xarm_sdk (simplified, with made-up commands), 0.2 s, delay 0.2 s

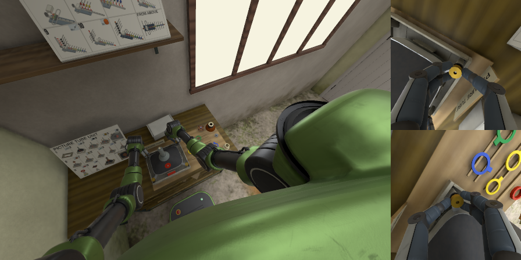R 582 -94 882, -17 -16 -97, -71 -66 24, 15, tips 0 -17 145, 12 17 147, -12 14 147. L 584 152 882, -22 -8 -97, 90 36 -24, 15, tips 0 18 145, 12 -14 146, -12 -13 146. Base. Camera 98 -29 1820, 47 -23 -85, -43 -90 0
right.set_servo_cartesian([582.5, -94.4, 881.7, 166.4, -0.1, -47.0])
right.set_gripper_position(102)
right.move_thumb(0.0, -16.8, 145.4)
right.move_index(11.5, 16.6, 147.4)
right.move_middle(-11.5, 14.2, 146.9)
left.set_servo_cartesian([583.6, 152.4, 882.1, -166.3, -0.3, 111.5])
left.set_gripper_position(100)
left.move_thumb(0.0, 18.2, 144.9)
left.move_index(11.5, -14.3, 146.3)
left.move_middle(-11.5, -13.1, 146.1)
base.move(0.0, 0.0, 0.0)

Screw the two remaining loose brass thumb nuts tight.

right.set_servo_cartesian([583.3, -93.9, 881.7, 167.1, -0.3, -60.3])
right.set_gripper_position(0)
right.move_thumb(0.0, -8.6, 142.6)
right.move_index(11.5, 8.1, 144.6)
right.move_middle(-11.5, 8.1, 144.8)
left.set_servo_cartesian([585.0, 151.9, 882.2, -167.2, -0.1, 98.8])
left.set_gripper_position(4)
left.move_thumb(0.0, 9.8, 142.2)
left.move_index(11.5, -10.2, 144.6)
left.move_middle(-11.5, -8.6, 144.1)
base.move(0.0, -0.1, 0.0)
